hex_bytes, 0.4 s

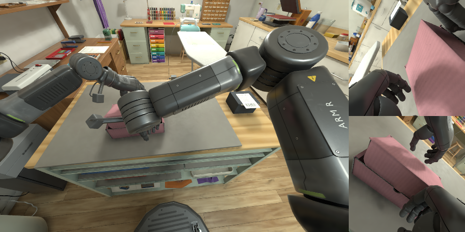R -96 378 241, 2 99 -11, -18 11 98, 16, tips 14 31 123, 23 62 127, 4 61 126, -13 63 122, -29 64 110. L -176 357 425, -9 94 33, -96 0 -28, 40, tips 17 -22 124, 23 -83 126, 4 -72 125, -12 -73 121, -27 -75 109. Base. Head -9 39. Camera 465, 2 74 67, 100 -3 0

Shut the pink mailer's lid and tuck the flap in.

45392468D63A80573D9B980C7F38087E78187F680083D8017FF8167F880C81C7F9BAA8DA6298008008009887DA80D8087EE8537FE80080180D800800800800800800800800800800800
